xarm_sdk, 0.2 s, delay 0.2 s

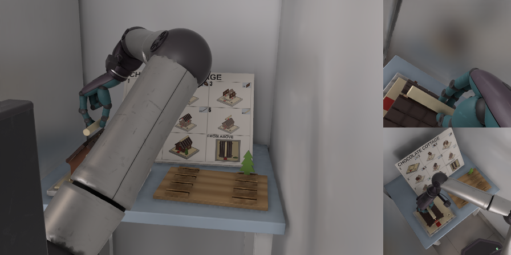R 563 175 165, 0 0 -100, 0 100 0, 13, tips 15 31 124, 24 58 126, 6 59 125, -10 42 56, -22 42 51. Base. Camera -307 -244 430, 94 18 -28, 19 -98 2
arm.set_servo_cartesian([563.5, 174.7, 165.2, -179.8, 0.1, -179.8])
arm.set_gripper_position(112)
arm.move_thumb(14.7, 31.1, 124.5)
arm.move_index(24.0, 58.2, 126.0)
arm.move_middle(6.2, 59.3, 125.0)
arm.move_ring(-10.3, 42.0, 56.3)
arm.move_little(-22.0, 42.2, 50.8)
base.move(0.0, 0.0, 0.0)

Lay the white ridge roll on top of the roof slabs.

arm.set_servo_cartesian([561.2, 180.3, 155.8, -179.8, 0.1, -175.6])
arm.set_gripper_position(0)
arm.move_thumb(17.0, 48.6, 118.9)
arm.move_index(22.3, 48.6, 122.2)
arm.move_middle(6.1, 51.4, 121.5)
arm.move_ring(-10.1, 41.9, 56.6)
arm.move_little(-21.5, 41.8, 51.0)
